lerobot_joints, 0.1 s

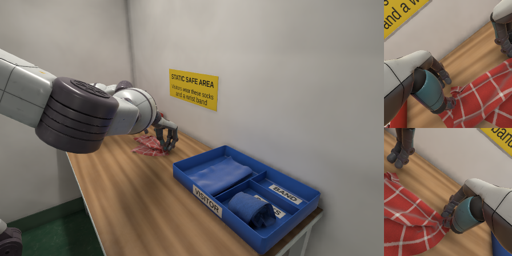R joints 62 35 -81 90 29 -58 64, 734 -93 34, 0 0 -100, 100 7 0, 0, tips 22 49 153, 32 64 154, 7 62 154. L joints 37 20 -34 88 18 -69 25, 750 103 53, 0 0 -100, -99 14 0, 35, tips 22 -30 153, 30 -86 154, 5 -86 154. Torso joints 570. Base. Camera 294 -886 477, 56 75 -36, 80 -59 1
{"right_j1.pos": 62.5, "right_j2.pos": 35.0, "right_j3.pos": -81.2, "right_j4.pos": 89.6, "right_j5.pos": 28.8, "right_j6.pos": -58.2, "right_j7.pos": 63.8, "right_grip.pos": 0, "right_thumb_x.pos": 21.7, "right_thumb_y.pos": 49.3, "right_thumb_z.pos": 152.7, "right_index_x.pos": 32.3, "right_index_y.pos": 63.7, "right_index_z.pos": 153.6, "right_middle_x.pos": 6.7, "right_middle_y.pos": 61.6, "right_middle_z.pos": 154.5, "left_j1.pos": 36.6, "left_j2.pos": 20.0, "left_j3.pos": -34.0, "left_j4.pos": 88.4, "left_j5.pos": 17.7, "left_j6.pos": -69.3, "left_j7.pos": 25.2, "left_grip.pos": 30, "left_thumb_x.pos": 21.5, "left_thumb_y.pos": -30.1, "left_thumb_z.pos": 153.0, "left_index_x.pos": 29.8, "left_index_y.pos": -85.9, "left_index_z.pos": 154.5, "left_middle_x.pos": 5.4, "left_middle_y.pos": -85.6, "left_middle_z.pos": 154.4, "t1.pos": 570.2, "forward.pos": 0.0, "left.pos": 0.0, "turn_left.pos": 0.0}

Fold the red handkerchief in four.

{"right_j1.pos": 62.5, "right_j2.pos": 35.0, "right_j3.pos": -81.2, "right_j4.pos": 89.5, "right_j5.pos": 28.8, "right_j6.pos": -58.2, "right_j7.pos": 63.8, "right_grip.pos": 0, "right_thumb_x.pos": 24.8, "right_thumb_y.pos": 78.9, "right_thumb_z.pos": 139.5, "right_index_x.pos": 29.1, "right_index_y.pos": 47.2, "right_index_z.pos": 145.6, "right_middle_x.pos": 7.1, "right_middle_y.pos": 50.5, "right_middle_z.pos": 148.4, "left_j1.pos": 36.5, "left_j2.pos": 22.9, "left_j3.pos": -33.4, "left_j4.pos": 90.5, "left_j5.pos": 23.0, "left_j6.pos": -68.8, "left_j7.pos": 20.2, "left_grip.pos": 30, "left_thumb_x.pos": 21.5, "left_thumb_y.pos": -30.2, "left_thumb_z.pos": 153.0, "left_index_x.pos": 29.8, "left_index_y.pos": -85.7, "left_index_z.pos": 154.4, "left_middle_x.pos": 5.5, "left_middle_y.pos": -86.3, "left_middle_z.pos": 154.3, "t1.pos": 570.2, "forward.pos": 0.0, "left.pos": -0.2, "turn_left.pos": 0.0}
